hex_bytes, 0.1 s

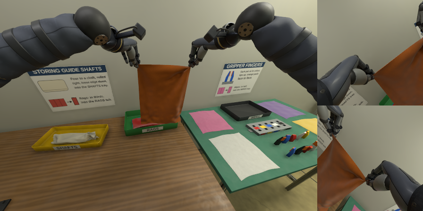R 149 93 489, -12 89 44, -43 -45 79, 0, tips 14 44 124, 22 52 126, 4 49 125, -12 47 122, -28 49 109. L -95 93 487, 14 87 48, -14 49 -86, 0, tips 14 -43 125, 22 -50 126, 4 -47 125, -12 -47 122, -28 -49 109. Base. Head 0 32. Camera 1388, 0 53 85, 100 0 0

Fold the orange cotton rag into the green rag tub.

800800800800800800FFF800800800800800800800800800800800800800800800800800800800800800FF180080080080080080080080080080080080080080080081180085F800800
